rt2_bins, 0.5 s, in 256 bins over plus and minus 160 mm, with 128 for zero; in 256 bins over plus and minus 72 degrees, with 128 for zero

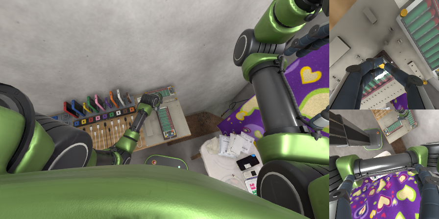R 271 -207 1622, 0 0 -100, 100 0 0, 126, tips 0 -75 146, 12 74 147, -12 74 147. L 500 131 917, 3 -1 -100, 95 -32 3, 0, tips 0 8 145, 12 -10 146, -12 -8 146. Base. Head 10 66. Camera 93 10 1814, 40 7 -91, 17 -99 0

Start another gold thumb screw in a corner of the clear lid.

0 128 128 128 128 128 128 0 128 128 128 128 128 128 128 128 128 127 128 122 128 128 128 255 128 128 128 128 128 128 128 128 128 128 128 128 128 128
